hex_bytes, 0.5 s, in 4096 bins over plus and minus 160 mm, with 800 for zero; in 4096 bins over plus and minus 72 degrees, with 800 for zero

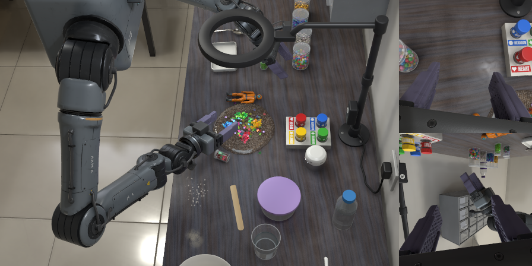R -34 1328 983, 66 22 72, -75 17 63, 70. L 165 1368 1223, 55 82 -17, -29 0 -96, 70. Base. Camera 1498, -6 81 58, 100 8 0

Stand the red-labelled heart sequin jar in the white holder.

done
